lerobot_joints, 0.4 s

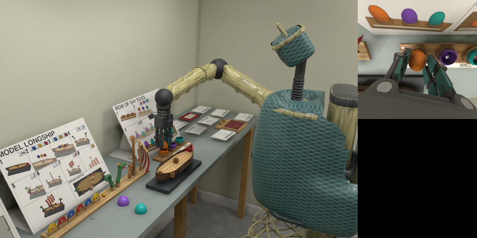R joints 110 30 76 112 105 80 -79, 637 12 81, 0 0 -100, -37 -93 0, 41. Torso joints 481. Base. Camera -34 1442 756, 36 -87 -33, -92 -39 2
{"j1.pos": 110.3, "j2.pos": 29.6, "j3.pos": 76.2, "j4.pos": 112.3, "j5.pos": 105.2, "j6.pos": 80.3, "j7.pos": -78.8, "grip.pos": 36, "t1.pos": 480.9, "forward.pos": 0.0, "left.pos": 0.0, "turn_left.pos": 0.0}

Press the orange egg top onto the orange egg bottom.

{"j1.pos": 108.9, "j2.pos": 29.5, "j3.pos": 74.9, "j4.pos": 112.6, "j5.pos": 103.4, "j6.pos": 78.7, "j7.pos": -78.4, "grip.pos": 31, "t1.pos": 480.9, "forward.pos": 0.1, "left.pos": 0.0, "turn_left.pos": 0.0}
